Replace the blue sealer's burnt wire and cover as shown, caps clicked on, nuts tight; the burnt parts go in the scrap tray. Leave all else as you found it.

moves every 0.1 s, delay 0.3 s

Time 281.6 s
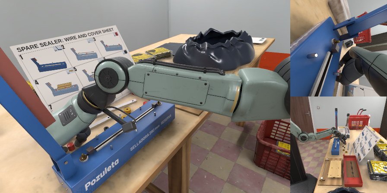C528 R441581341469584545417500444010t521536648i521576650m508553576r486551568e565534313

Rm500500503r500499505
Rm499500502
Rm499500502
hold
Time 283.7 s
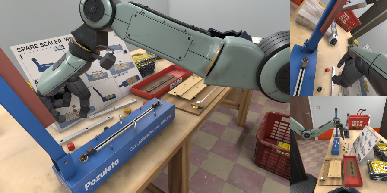C528 R448558344495598518403500475019t520530648i520583650m508552589r486549580e556527320

hold
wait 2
R503494502500502500500t500503500i500497500
R508490504498505500500t500504500i500495500
R516493508496509501500t500504500
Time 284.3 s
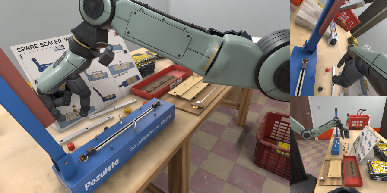C528 R448558344496599517403500476019t520530648i520583650m508552589r486549580e556527320

R524498511494512502500
R529500513493514501500t500508498i501492498m500500498r500500498
R530500515493515501500t500501500i500499500m500501500r500499500
R530500514493516501500t500504499i500495499m500500499r500500499
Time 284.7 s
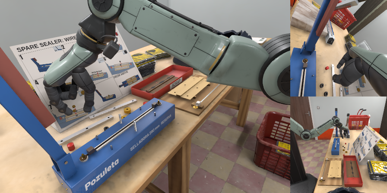C528 R453555347496599513401498486013t520534648i521579650m508552589r486549580e559529320

R531500514493516501500t499496501i499503501m500500502r500500501
R530500514493516501500t500497501
R530500515493516501500t500497501
R530500515493515501500
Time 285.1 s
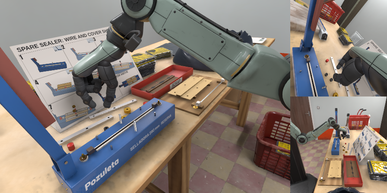C528 R467555352495600503401494510007t520538648i521574649m508552588r486549579e569536320

R531501514493515501500
R531501514493516501500
R531500514493516501500
R531500515493516501500
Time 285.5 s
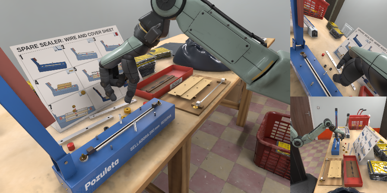C528 R480555358491599494406494534011t520534649i521577650m508552590r486549580e580541319

R530501514493515501500
R529501513493514501500
R526502512494513501500
R517506508496509501500
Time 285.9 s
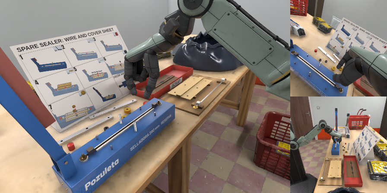C528 R494555363486598485417496556011t520534649i521577650m508552590r486549580e589545318

R508511504498505500500
R503508501
hold
hold
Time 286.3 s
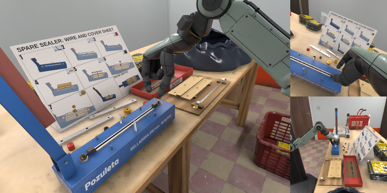C528 R503557367480596480428499569011t520534649i521577650m508552590r486549580e597547316

hold
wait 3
R498506498
R496512496
R497513496
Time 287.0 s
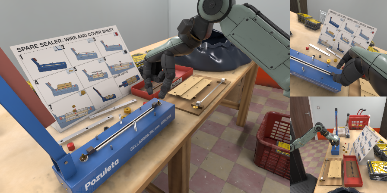C528 R504558368481596481429500570011t520534649i521577650m508552590r486549580e598548315

R498511498
R500512499
R501511500
R501507500
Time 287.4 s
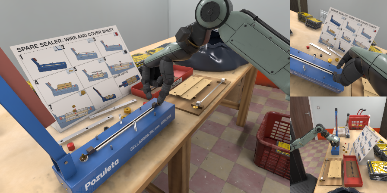C528 R502562366481596480428500570011t520534649i521577650m508552590r486549580e599548314

hold
hold
Rt500502500i500498500
Rt500506500i501495500
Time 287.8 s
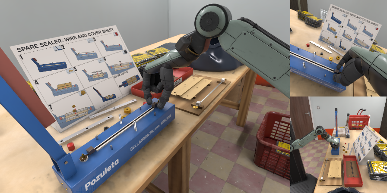C528 R502566366481596480428500570011t520534649i521577650m508552590r486549580e600549312

hold
Rt500505500i501495500
Rt500504500i500495500
Rt500504500i500495500
Rt499505500i500495500
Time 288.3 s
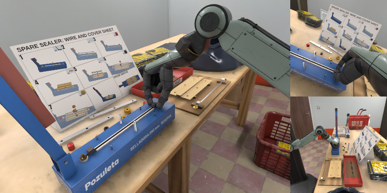C528 R502566366481596481428500570004t520539649i521573650m508552590r486549580e600549312

Rt500504498i501495498m500500499
Rt501512495i502488495m500500497r500500497
Rt502520492i503480491m500499496
Rt502521493i503480492m500500496r500500496
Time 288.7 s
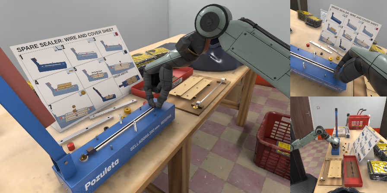C528 R502566366481596481429500570000t520542649i521570651m508552590r486549580e600549312

Rm500500496r500500497
Rm500500496r500500497
Rm500500496r500501497
Rm500500496r500501497
